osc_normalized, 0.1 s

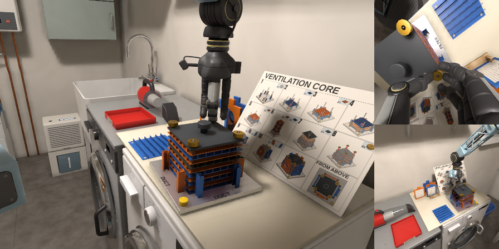R 660 -138 178, 0 0 -100, 86 51 0, 20, tips 0 -20 174, 30 13 176, 0 24 179, -30 14 176. Base. Camera 92 -519 402, 71 60 -36, 65 -76 3

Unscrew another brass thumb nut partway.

[0.000, 0.000, 0.000, -0.001, 0.000, 0.278, 0.93, 0.000, 0.000, 0.000, 0.000, 0.000, 0.000, 0.000, 0.000, 0.000, 0.000, 0.000, 0.000, 0.000, 0.000, 0.000]
